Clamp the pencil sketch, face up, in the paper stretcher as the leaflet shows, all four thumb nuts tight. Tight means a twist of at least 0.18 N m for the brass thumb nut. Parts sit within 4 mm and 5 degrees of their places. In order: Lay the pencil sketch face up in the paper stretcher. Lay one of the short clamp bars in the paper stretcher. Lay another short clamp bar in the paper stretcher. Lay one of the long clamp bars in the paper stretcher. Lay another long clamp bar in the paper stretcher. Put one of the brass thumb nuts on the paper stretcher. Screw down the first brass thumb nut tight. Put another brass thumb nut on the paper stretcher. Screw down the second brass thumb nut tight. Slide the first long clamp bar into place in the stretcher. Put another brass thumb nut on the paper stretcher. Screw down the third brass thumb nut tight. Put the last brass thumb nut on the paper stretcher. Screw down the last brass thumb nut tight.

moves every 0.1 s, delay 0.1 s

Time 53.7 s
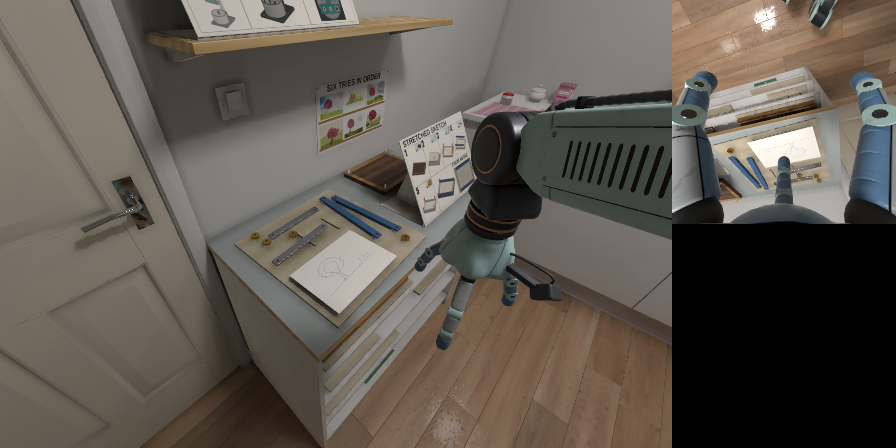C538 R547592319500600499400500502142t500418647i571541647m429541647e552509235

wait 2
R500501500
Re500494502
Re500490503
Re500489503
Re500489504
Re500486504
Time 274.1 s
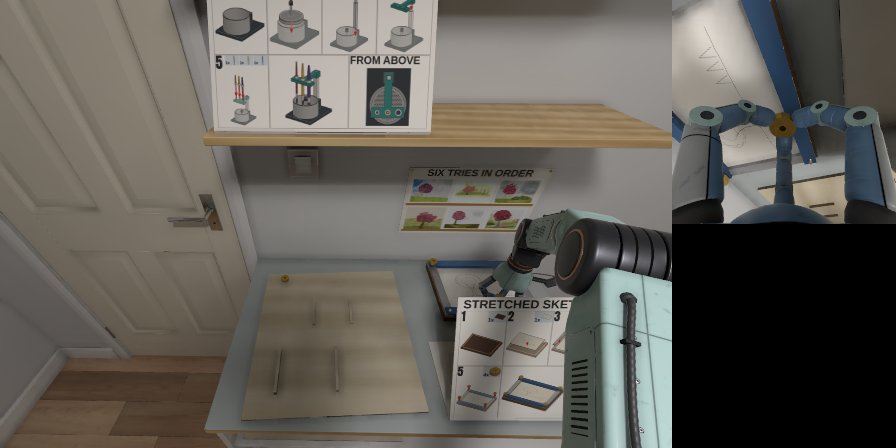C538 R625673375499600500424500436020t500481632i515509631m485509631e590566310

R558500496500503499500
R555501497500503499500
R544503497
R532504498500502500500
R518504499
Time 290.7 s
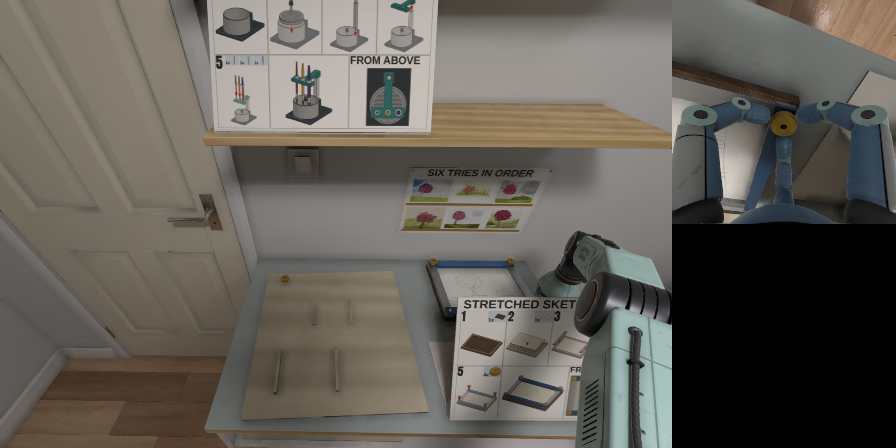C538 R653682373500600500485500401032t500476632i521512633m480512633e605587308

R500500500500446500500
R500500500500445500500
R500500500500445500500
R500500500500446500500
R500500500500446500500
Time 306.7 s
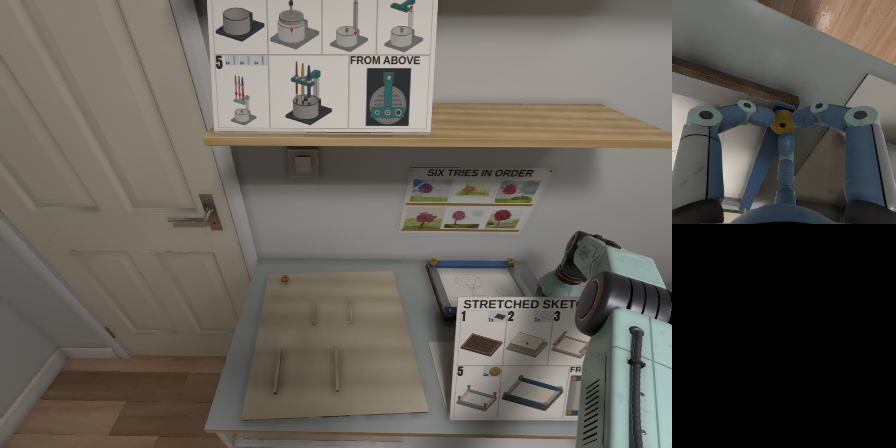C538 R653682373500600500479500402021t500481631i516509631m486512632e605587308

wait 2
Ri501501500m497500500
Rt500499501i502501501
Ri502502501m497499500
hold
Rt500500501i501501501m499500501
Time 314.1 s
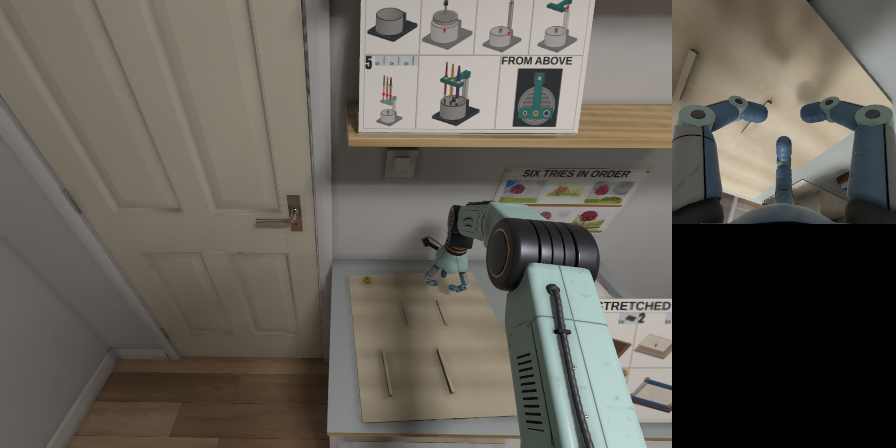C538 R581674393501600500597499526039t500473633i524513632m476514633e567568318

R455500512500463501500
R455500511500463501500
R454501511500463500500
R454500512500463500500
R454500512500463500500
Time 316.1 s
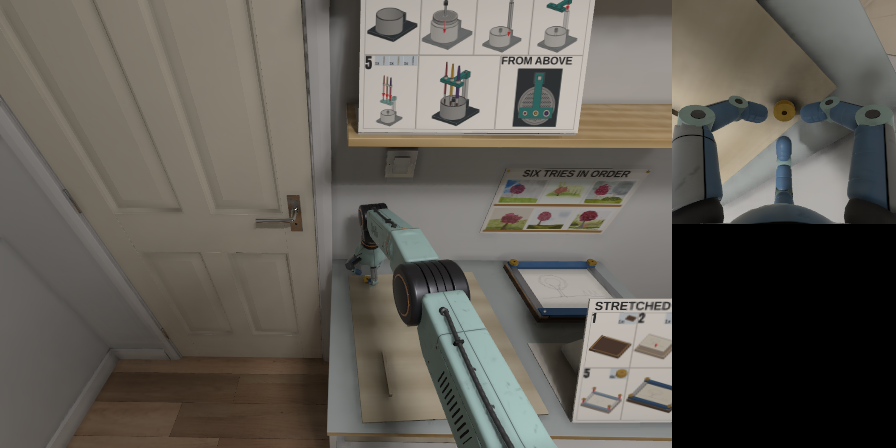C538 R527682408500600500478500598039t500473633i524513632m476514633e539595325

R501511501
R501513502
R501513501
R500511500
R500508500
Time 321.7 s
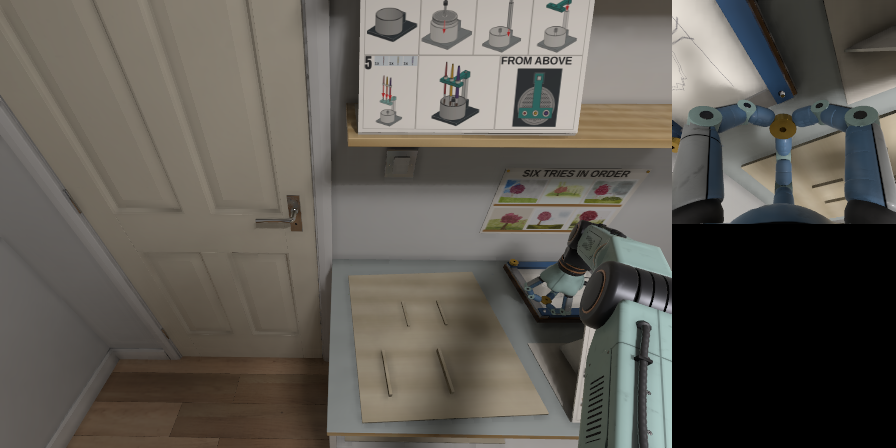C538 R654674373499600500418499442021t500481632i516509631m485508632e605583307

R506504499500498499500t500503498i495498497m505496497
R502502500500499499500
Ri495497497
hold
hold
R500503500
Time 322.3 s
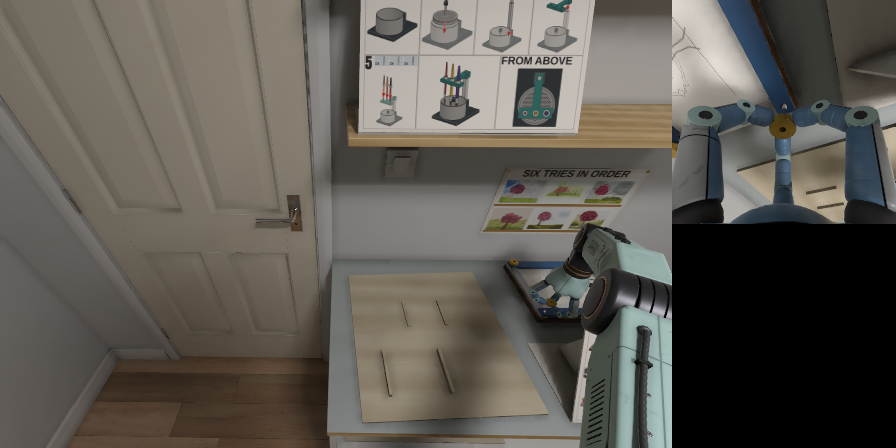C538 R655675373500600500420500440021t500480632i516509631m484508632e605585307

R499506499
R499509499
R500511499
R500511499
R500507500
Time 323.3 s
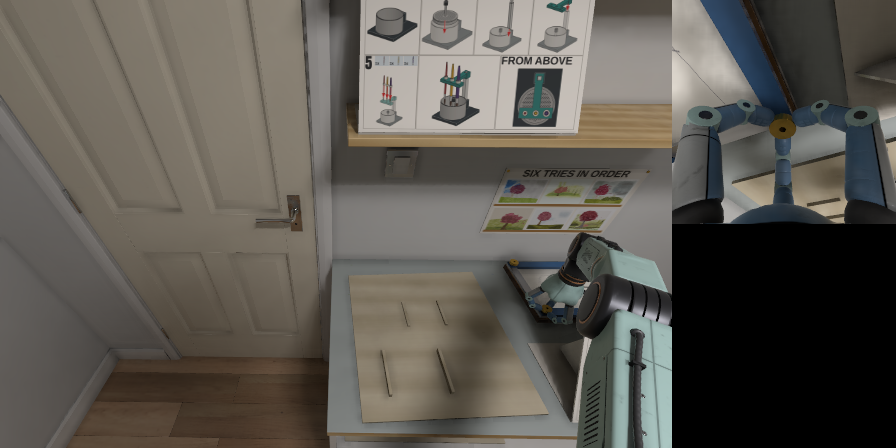C538 R655682372500600500420500440021t500480632i516509631m484508632e606588308

hold
R500500500500523500500
R500500500501546500500
R500501500501554500500t500504498m506497496
R500501500500554501500t500505497i493496496m507496495
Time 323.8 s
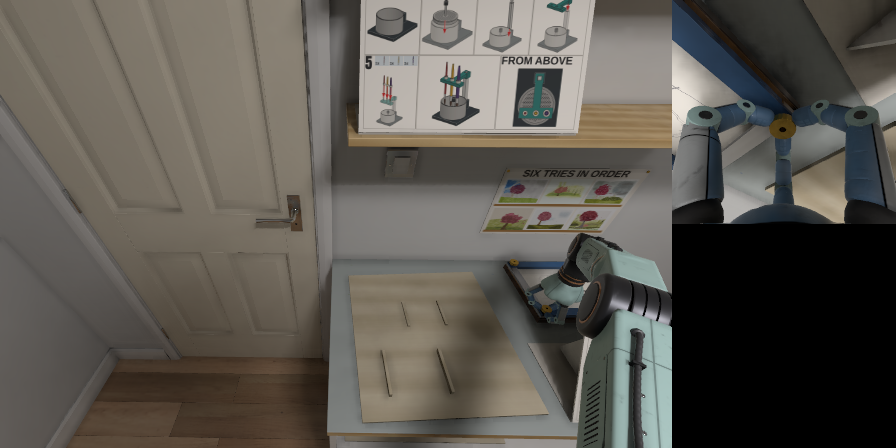C538 R655683372500600500402501480021t500480632i516509631m484508632e606588308

R500500500500555501500t500506497i492496495m508495494
R500500499500555500500
R500500499501555500500i492496495
R499500500501555500500m509494494
R499500500500554501500
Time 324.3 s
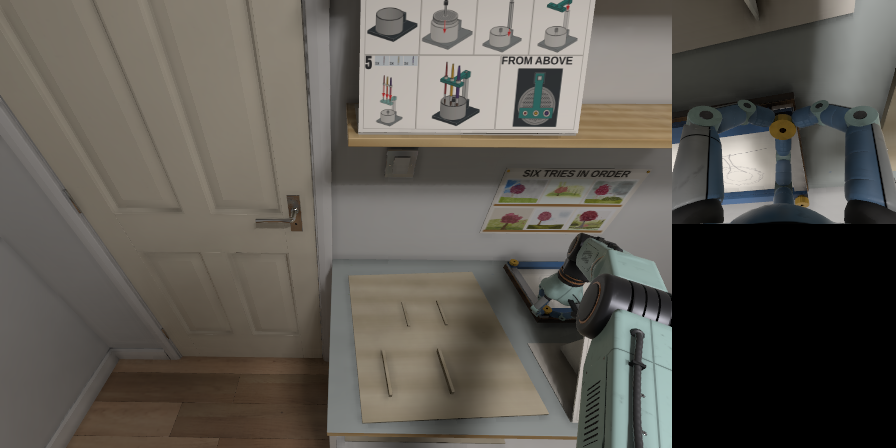C538 R655683372500600500432500574021t500481631i516509631m484508631e606588307

R500500500500554501500
R500500500500555500500
R499500499501554500500
R499500500501555500500
R499500500500554501500
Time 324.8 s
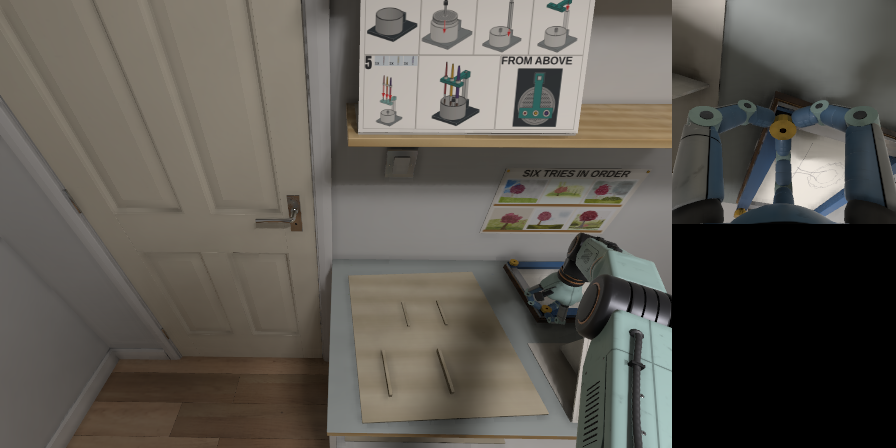C538 R655683372500600500527500596021t500481631i516509631m484508631e606589308

R499500500500555501500
R499500500501554500500
R499500500501554500500
R499500500501554500500
R499500500500555500500
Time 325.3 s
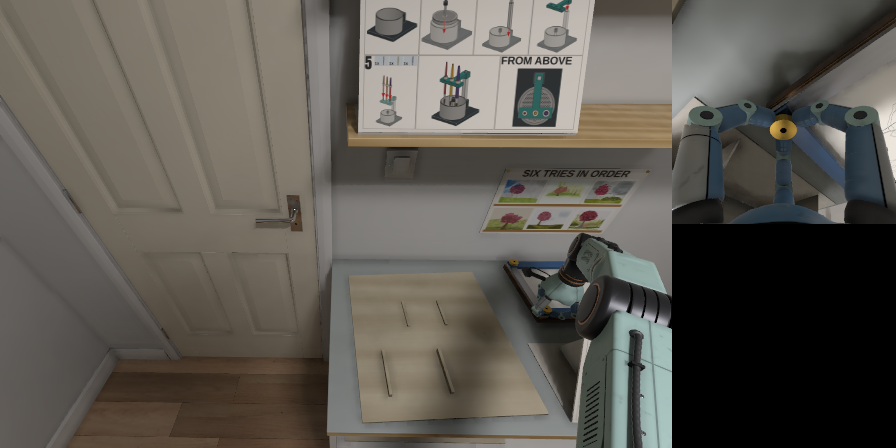C538 R655683372500600500596500526021t500481631i516509631m484509631e606589308

R499500500500555500500
R499500500501554500500
R499500500501554500500
R499500500500555500500
R499500500500555500500
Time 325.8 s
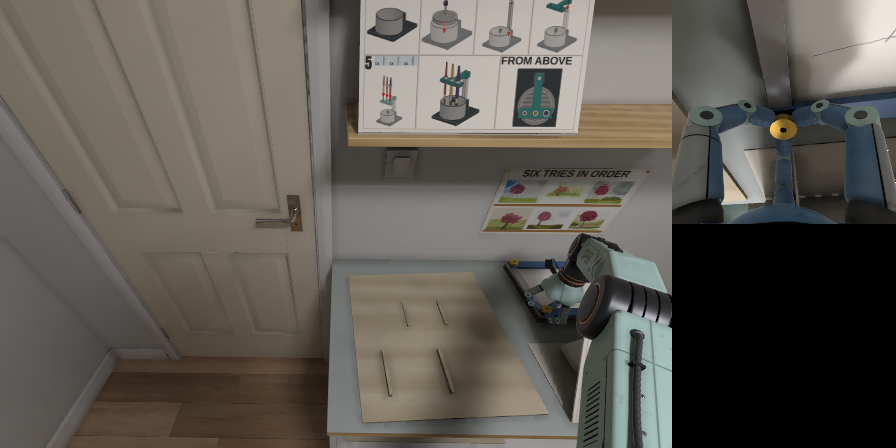C538 R655683372500600500573500431021t500481631i516509631m485509631e606589308

R499500500501555500500
R500500500501554500500
R500500500500555500500
R500500500500551500500t500504498i493497496m506495496
R500500500500532500500t500501499i498499499m502498499
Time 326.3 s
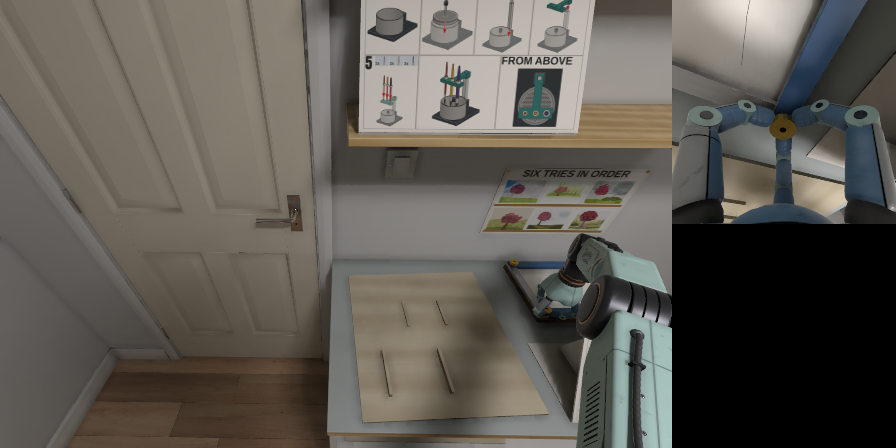C538 R655683372500600500479500402021t500481631i516508631m485508631e606589308

Rt500499500i501500500m499501500
R500500500500502500500t500497500i503502500m498502500
Rt500496500i503502500m497502500
hold
Rt500499500m497501500
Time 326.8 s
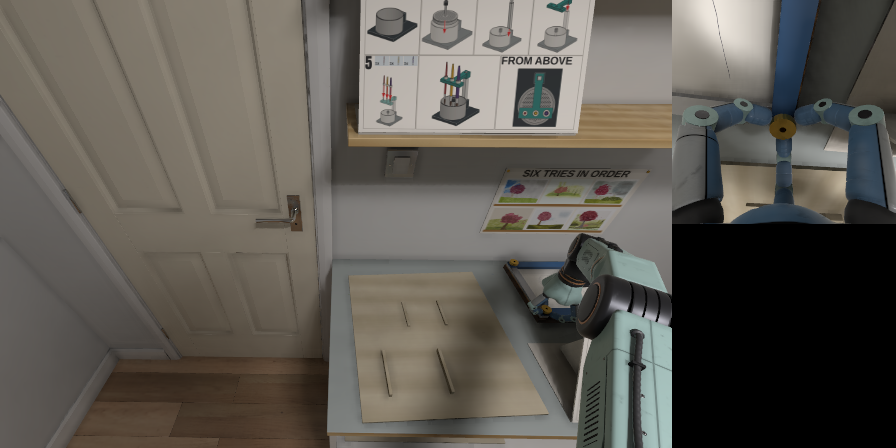C538 R655683372500600500461500408029t500476632i520510631m481511632e606589308

Ri501501500m498501500
R500500500500496500500t500500501i501501501m498501501
R500500500500477500500t500499501i501501501
R500500500500456500500i501501501m499501501
R500499500500448500500
R500499500500446500500
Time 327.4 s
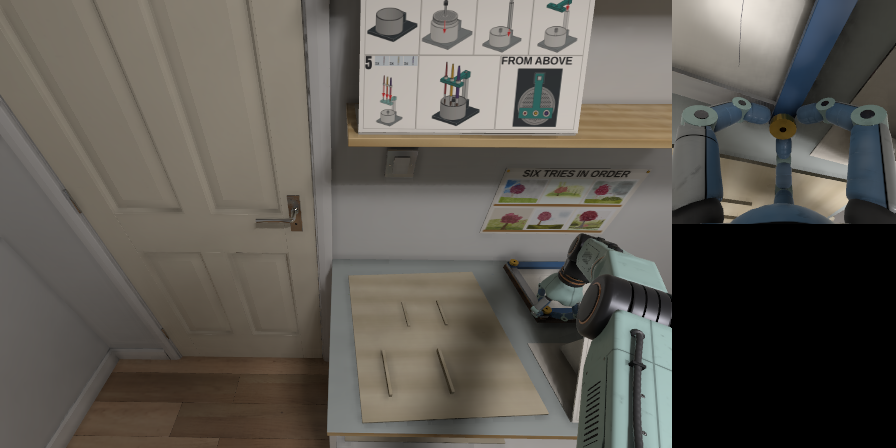C538 R655683372500600500494500400032t500476632i521511632m479512632e606589307

R500500500499446500500
R500500500499446500500
R500499501500445500500
R500499501500445500500
R500500500500446500500
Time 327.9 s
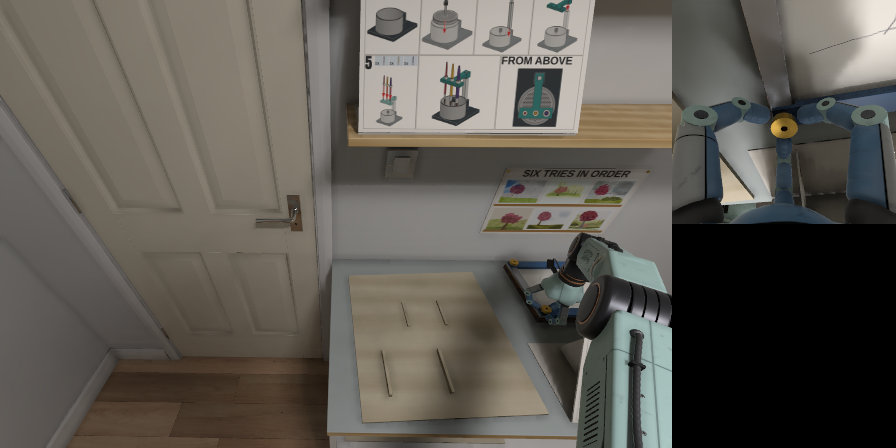C538 R655682372500600500582500443032t500476633i521512632m479512633e606589307

R500500500500446500500
R500499500500446500500
R499500500500446500500
R500500500500445500500
R500500500499446499500
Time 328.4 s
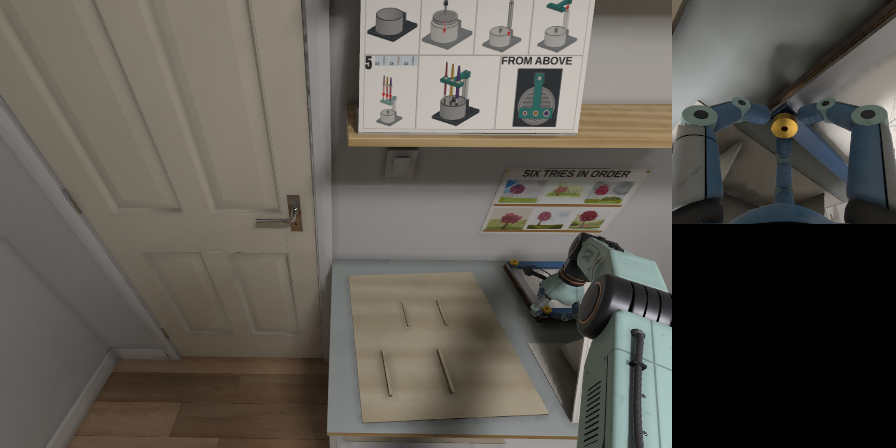C538 R655682372500600500591500541032t500476633i521512632m479512633e606588307

R500500500499447499500
R499500501500446500500
R500500500500445500500
R500500500499445500500
R500500500499445500500
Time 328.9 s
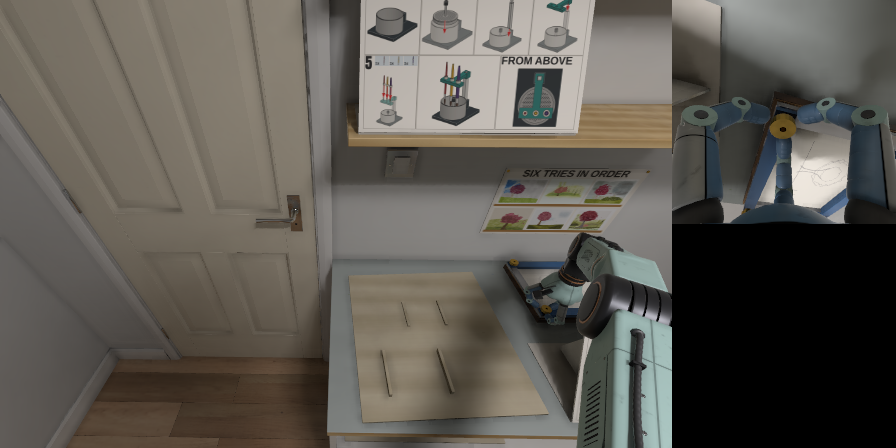C538 R655682372500600501513499599032t500476633i521512632m479512633e606588307

R499501500500445500500
R500500500500446500500
R500499500500447499500
R500500500500446499500
R500500500499445500500
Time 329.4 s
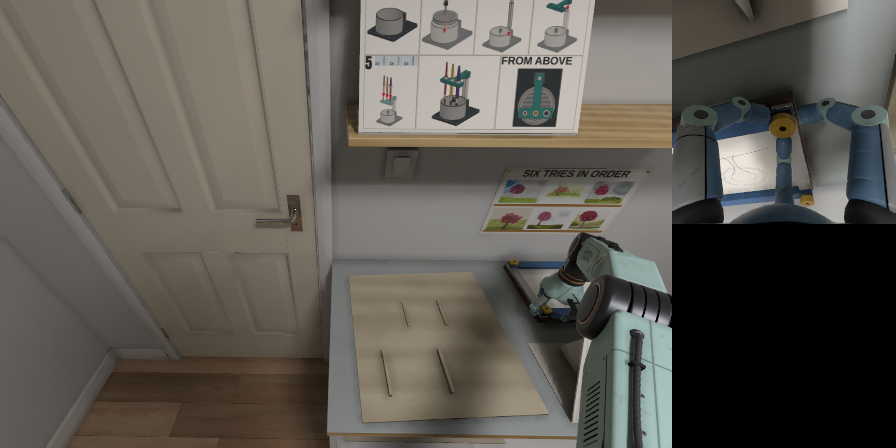C538 R655682372500600500422500562032t500476633i521512632m479512633e606588308

R500501499499446500500
R500500500500446500500
R500499500500446500500
R500500500500449499500
R500500500500468499500
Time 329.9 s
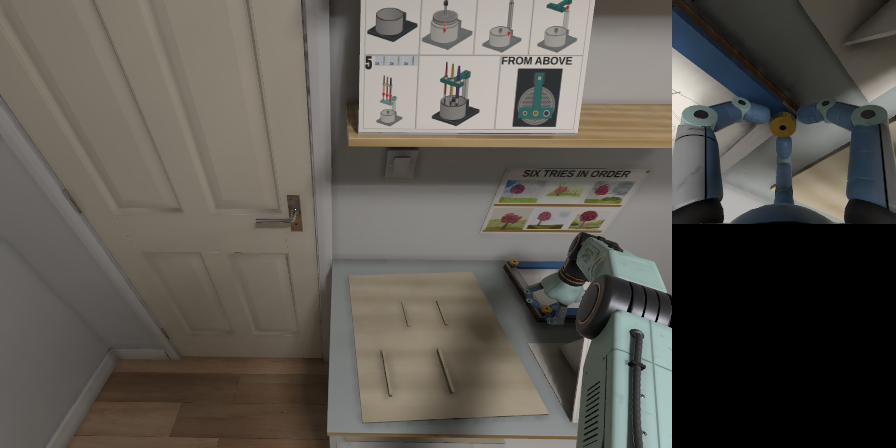C538 R655682372500600500410500456032t500476633i521512632m479512633e606588308

R500500500500489500500
hold
Rt500506500i496498500m504498500
hold
Ri496498500m504497500
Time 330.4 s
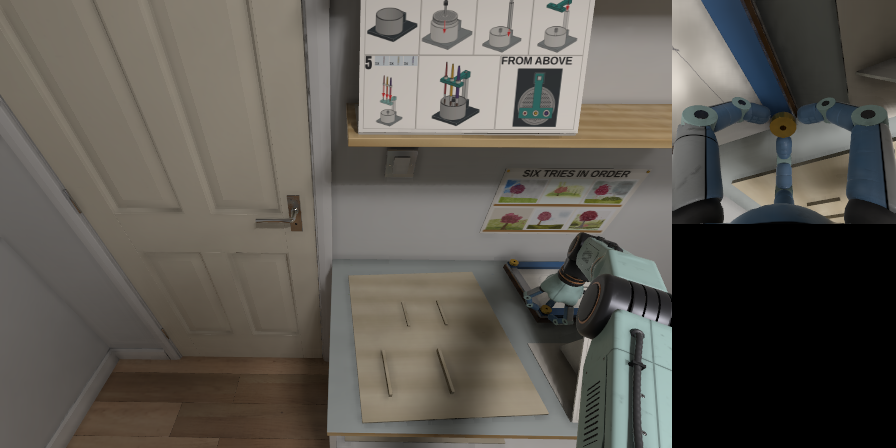C538 R655682372500600500420500440031t500477633i521512633m480512633e606588308

Rt500500499i499500499m501499499
Rt500502497i496498497m504498497
Rt500505496i493496495m507496495
Rt500507496i491495494m509495494
Rm507496495
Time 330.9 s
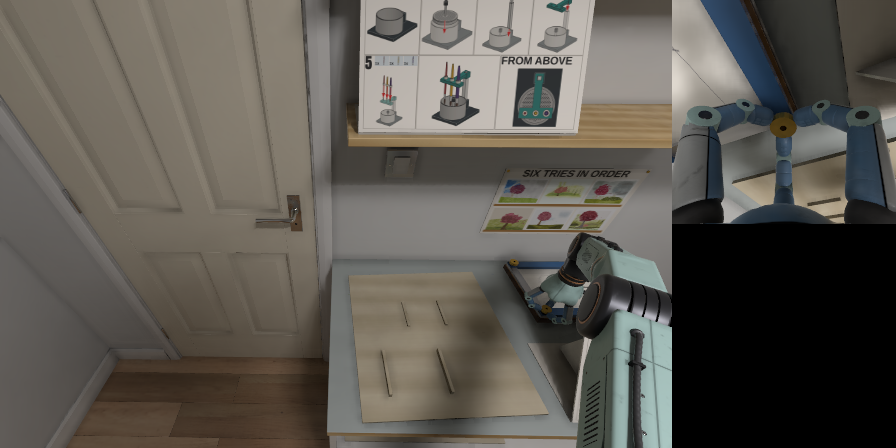C538 R655683372500600500420500440022t500480632i516509631m485509631e606589307

Rt500508496i491495495m508495495
Rt500508497
hold
R499499500500504500500
R499499500500523500500
R500499500500543500500
R500499500500552500500
R499499500501554500500
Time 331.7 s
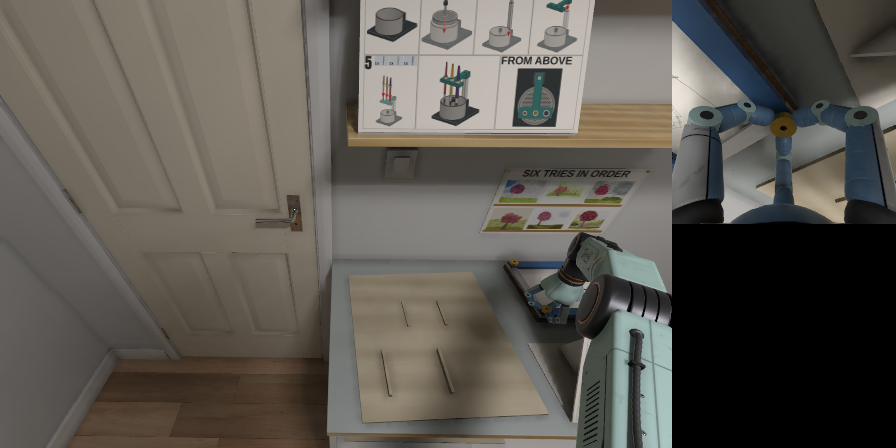C538 R655682372500600500402500480021t500481632i516509631m485508631e606589308

R499499500501554500500
R499499500500555501500
R499500500500555501500
R499500500500555500500t500508495i493495495
R499499500500555500500
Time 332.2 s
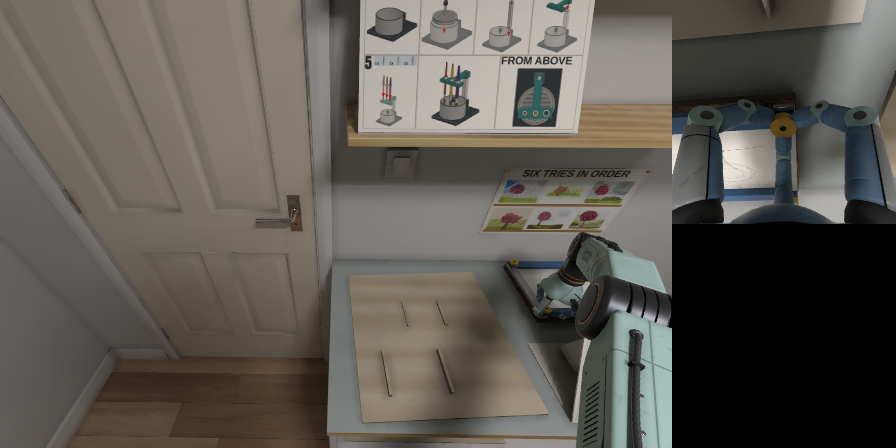C538 R655682372500600500425500566021t500480632i516509631m485508631e606589308

R499499500501554500500
R499499500501554500500
R499499500501554500500
R499499500500554500500
R499499500500555501500
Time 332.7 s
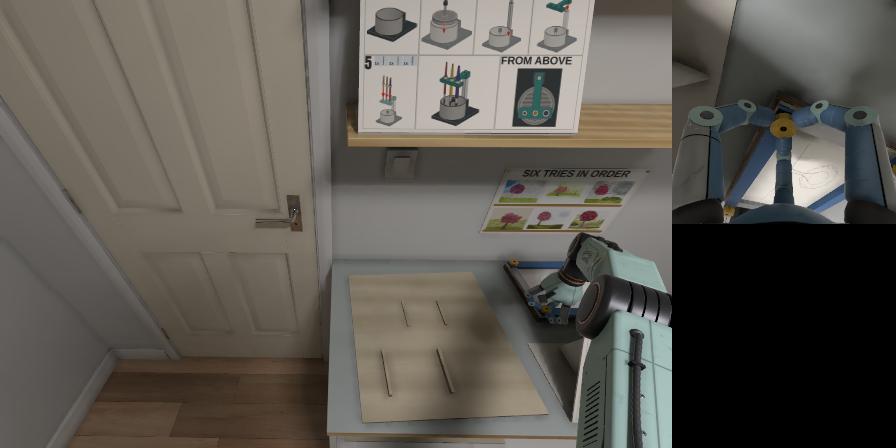C538 R655682372500600500528500596021t500481632i516509631m485509631e606589308

R499499500501554500500
R499499500501554500500
R499499500501554500500
R499499500500555500500t500506496m509493493
R499499500500555500500
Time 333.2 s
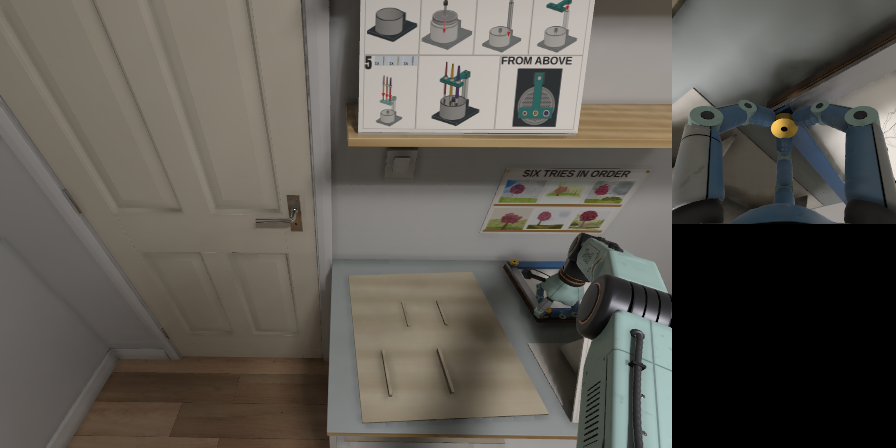C538 R655683372500600500593500536021t500481632i516509631m485509631e606588307

R499499500501555500500
R499499500501554500500
R499499500500554500500
R499499500500554500500
R500499500501555500500
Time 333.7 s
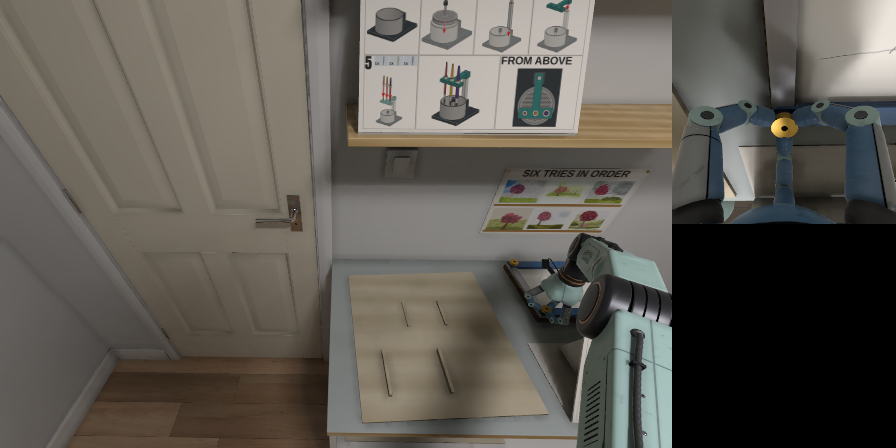C538 R655683372500600500579500439021t500481632i517509631m485509631e606589308

R500499500501555500500t500506497i491495495m507493495
R499499500500554500500
R499499500500554500500
R500499500500551500500t500505497i493496496m506496496
R500499500500532500500t500502499i498499499m502499499
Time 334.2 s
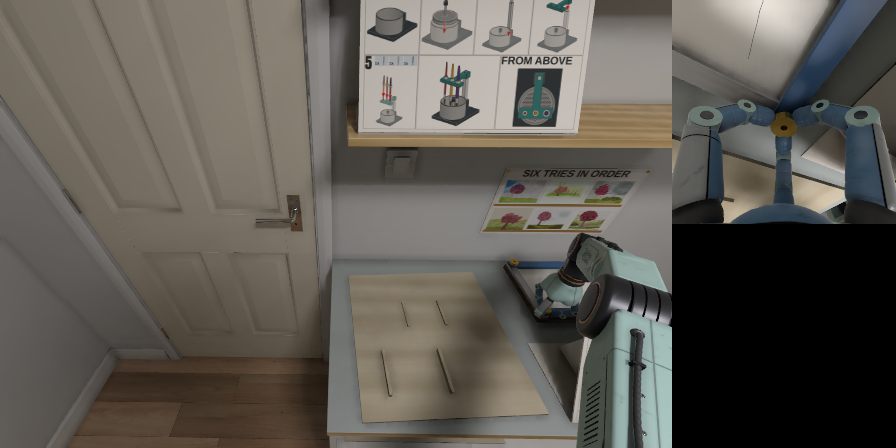C538 R655683372500600500489500401021t500481632i516509632m485508631e606588307

R500499500500511500500t500499500i501500500m499501500
Rt500497500i503502500m497502500
Rt500496500i503502500m497502500
Rt500497499
Rm497501500
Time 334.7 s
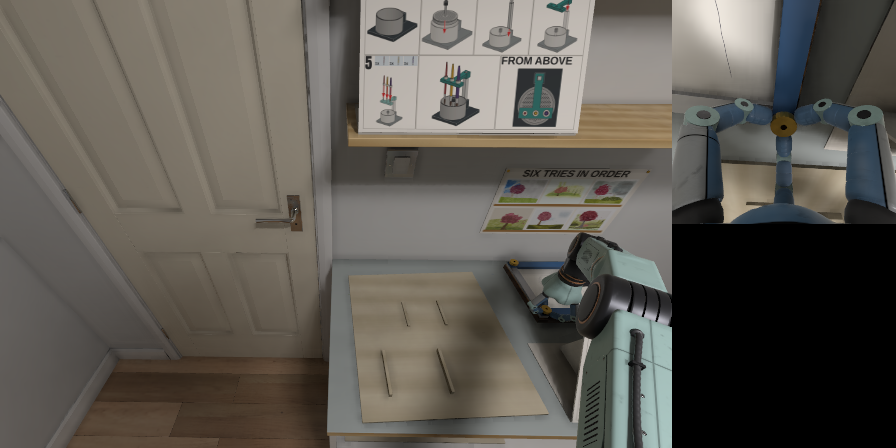C538 R655682372500600500461500408027t500477632i519510632m483510631e606588308

Rt500499500i501501500m498501500
R500500500500496500500m498501501
R500500500500477500500
R500500500500457500500m499501501
R500500500500447500500
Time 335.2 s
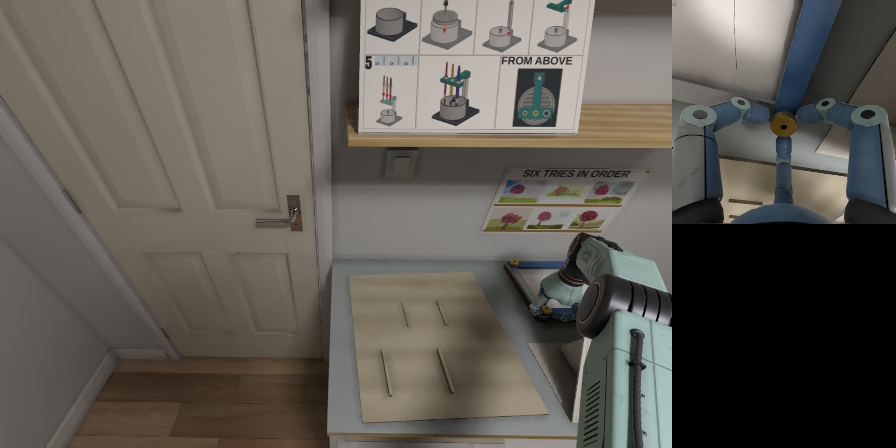C538 R655682372500600500484500401032t500475632i521512632m480511632e606588308

R500500500500446500500
R500500500500446500500
R500499500500446500500
R500499500500445500500
R500500500499445499500
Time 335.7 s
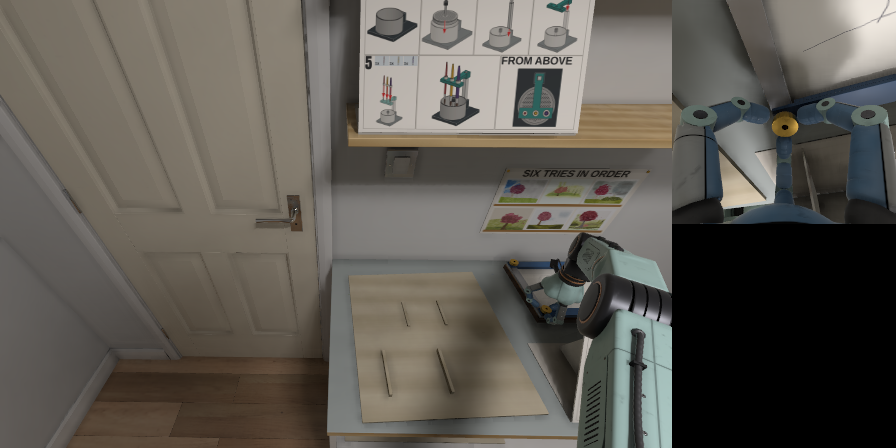C538 R655682372500600500576500435032t500475632i521512632m479512633e606588307

R501500500499446499500
R500500500500446500500
R500500500500446500500
R500500500499446500500
R500500501499446500500
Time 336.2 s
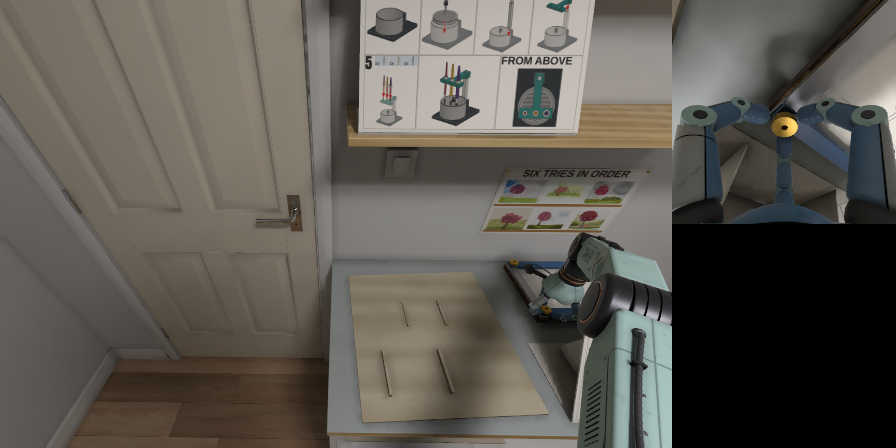C538 R655682372500600500595500531032t500475632i521512632m479512633e606588307

R500500501500446500500
R500500500500446500500
R500500500499446500500
R500500500499445500500
R499500500500446500500
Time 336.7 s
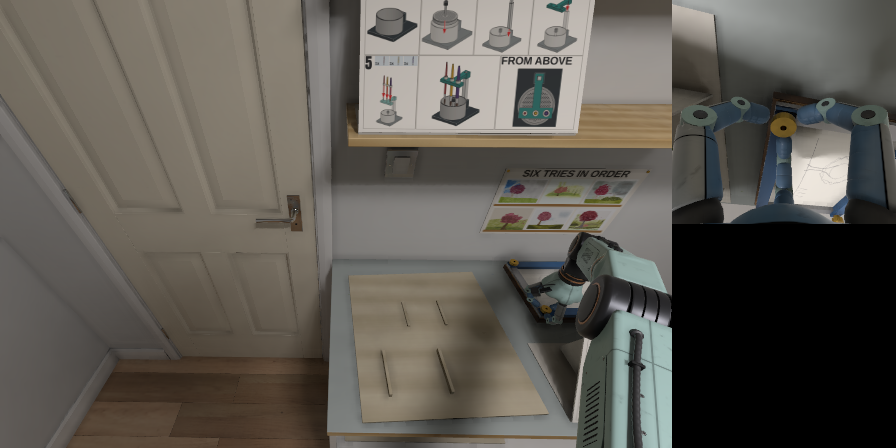C538 R655682373500600500523500597032t500475632i521512632m479512633e606589308

R500499500500446500500
R500500500500445500500
R500501500500445499500
R500500500500446499500
R499499500499446500500
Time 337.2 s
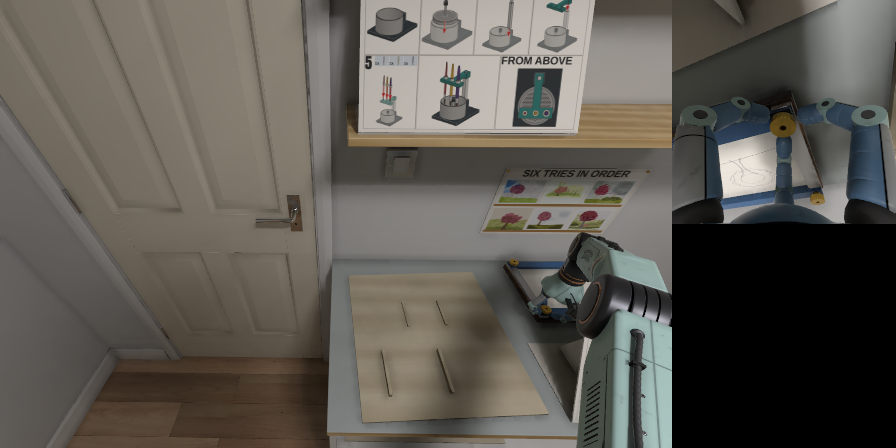C538 R655682372500600500428500569032t500475632i521512632m479512633e606588307

R499500499499446500500
R500500500500446500500
R501500500500445500500
R500500500500446499500
R500500500500450499500
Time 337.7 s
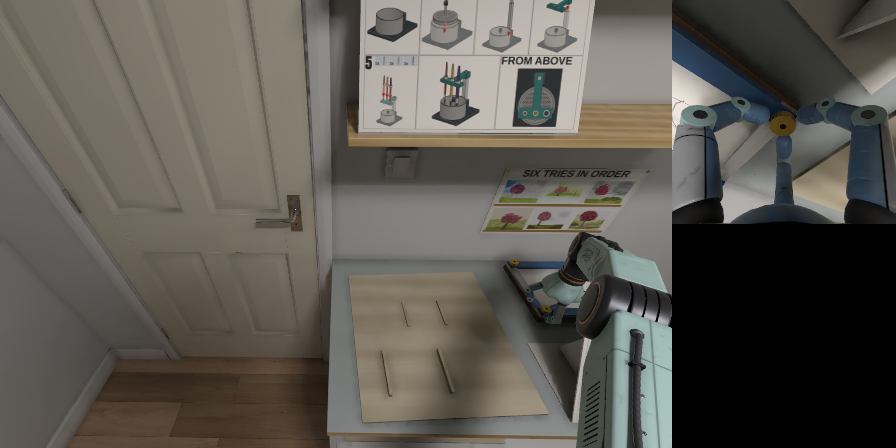C538 R655682372500600500403500475032t500475632i521512632m479512633e606589308

R500500500500468500500
hold
R500500500500498500500
Rt500506500i496498500m504497500
hold
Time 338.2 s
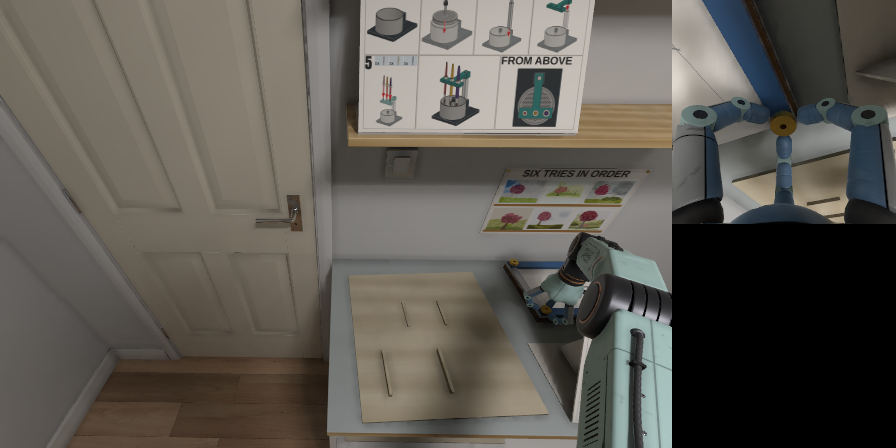C538 R655682372500600500420500440031t500476632i520511632m480512633e606588308

Rm504497500
Rt500499500i499500500m501500499
Rt500501498i497498498m503498497
Rt500505497i493496496m507496495
Rt500507496i491495494m509495494
hold
Rt500507496i491495494m509495495
Rt500507497i491495495
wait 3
R500499500500523500500
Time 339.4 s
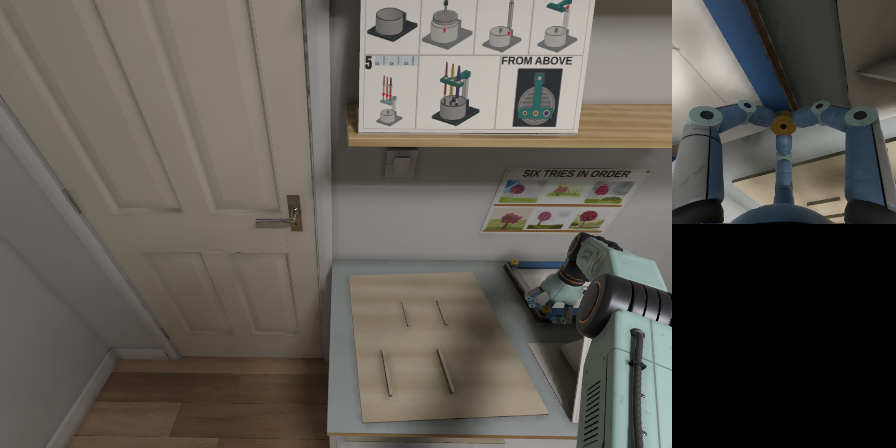C538 R655682372500600500420500440020t500481632i516509631m485509631e606588308

R500499500500546500500
R500500500500553500500
R500500500500554500500
R500500499501555500500
R500500499501555500500
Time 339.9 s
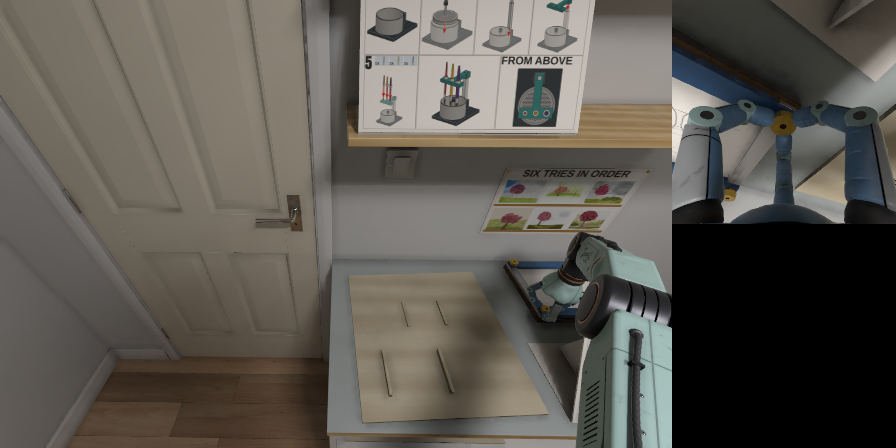C538 R655682372500600500402500521020t500481632i515509631m485509631e606588308

R500499499500554501500
R499500499500554501500i493494495m508495495
R499500499501555500500
R499500499501554500500
R499500499500554501500
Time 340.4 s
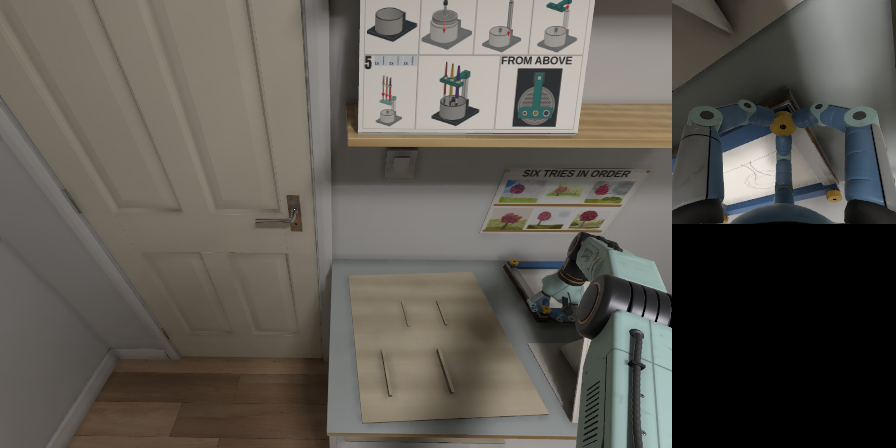C538 R655682372500600500458500591020t500481632i515509631m484509632e606588307

R499500499500554501500
R499500499500554500500t500506497
R499500500501554500500
R499500500501555500500i493494495m508494495
R498500500501555500500t500505497
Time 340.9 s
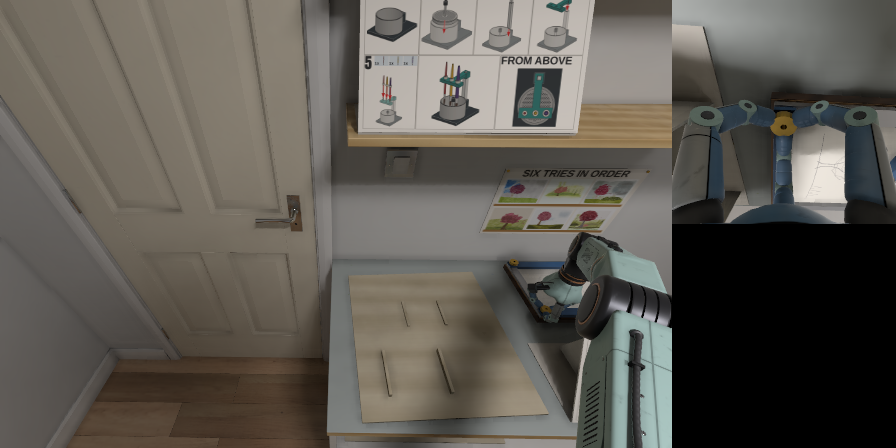C538 R655682372500600500555500584020t500481632i515509631m484509632e606589307

R498500500500554500500
R498500500500555501500
R499500500501555500500
R499500500501554500500
R498500501501554500500
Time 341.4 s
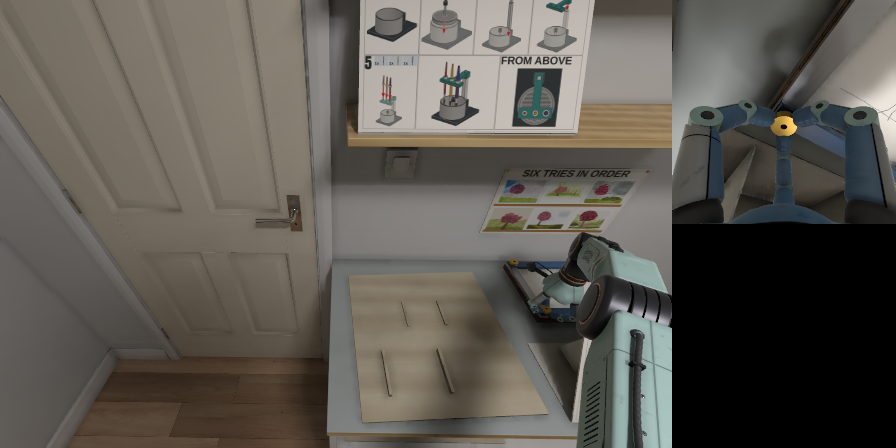C538 R655682372500600500599500485020t500481632i516509632m485509632e606588307

R499500501500554500500
R499499501500554500500
R499500501501555500500
R499500501501555500500
R499499501500555500500
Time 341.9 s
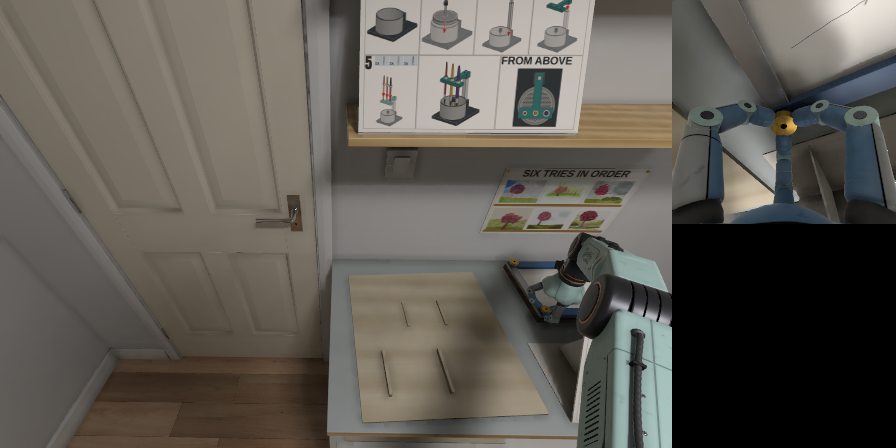C538 R655682372500600500548500412020t500481632i516509632m485509631e606588307

R500500501500554500500
R500500501500551500500t500504498i494496496m505496497
R500499500500532500500t500501499i498499499m502498499
R500500500500512500500t500499500i501501500m499500500
Rt500497500i502502500m497502500
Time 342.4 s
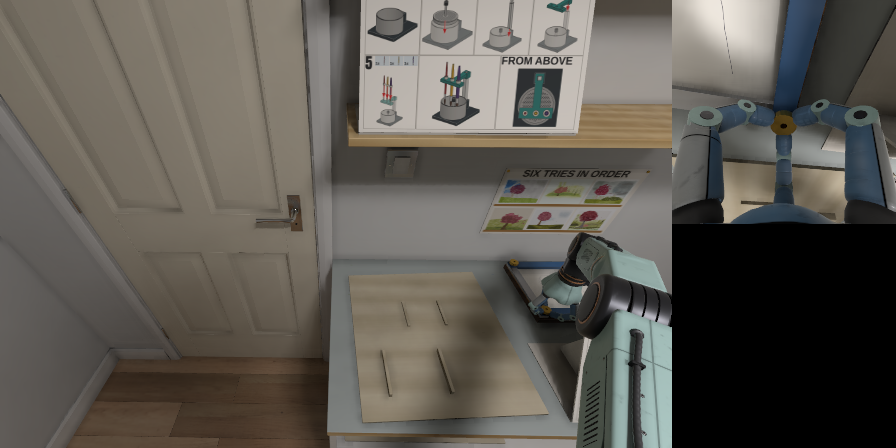C538 R655682372500600500463500407021t500480632i517509632m485509632e606588308

Rt500496500i503502500m496502500
R500500500
Ri502501500m497502500
hold
R500500500500496500500i501501500
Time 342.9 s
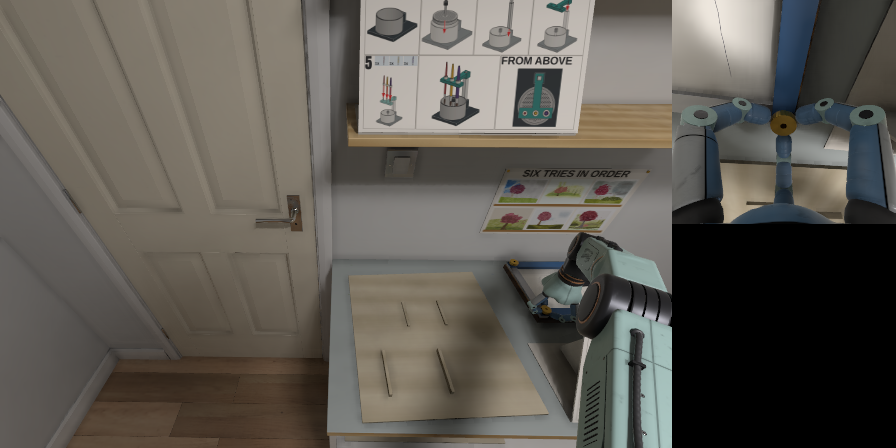C538 R655682372500600500461500408030t500476632i520511632m480511632e606588308

R500500500500477500500
R501500500500457500500m499501501
R501500500500448500500
R500500500500447500500
R500500500500446500500
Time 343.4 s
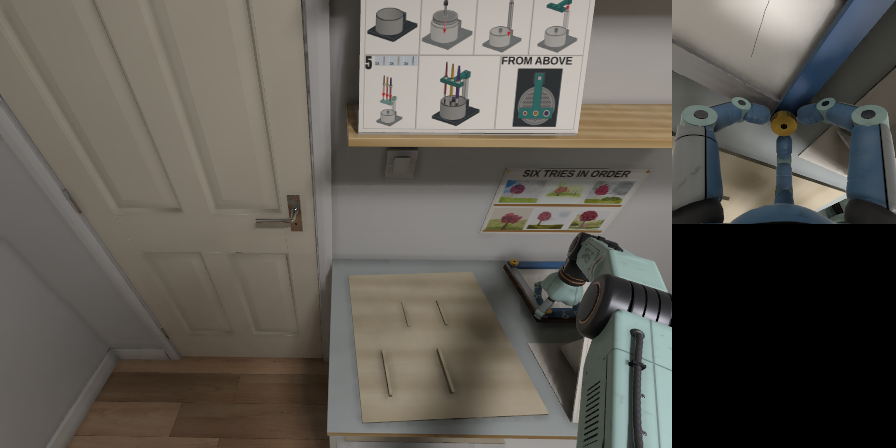C538 R655682372500600500513500401032t500476632i521512632m479512632e606588308

R500500500500446500500
R500500500500447500500
R500500501500447500500
R500500500499446499500
R500500500499446499500
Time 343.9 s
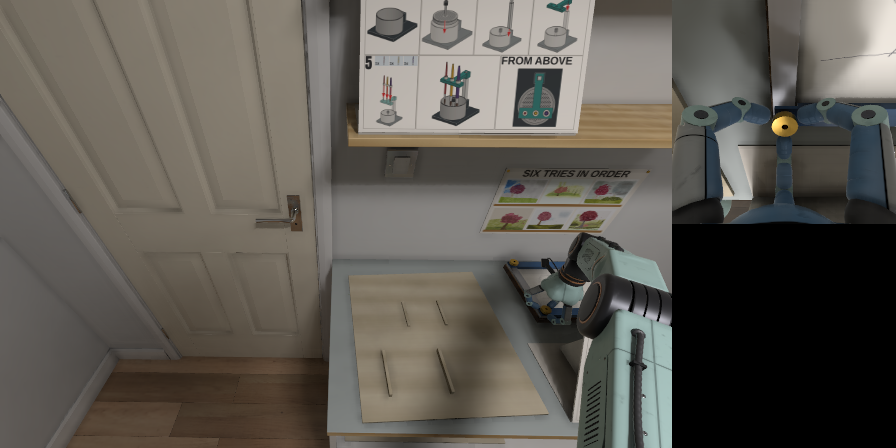C538 R655682372500600500591500459032t500476632i521512632m479512633e606588308

R500500501500446500500
R500501500500446500500
R500500500500447500500
R500499500499446500500
R500500500499447500500
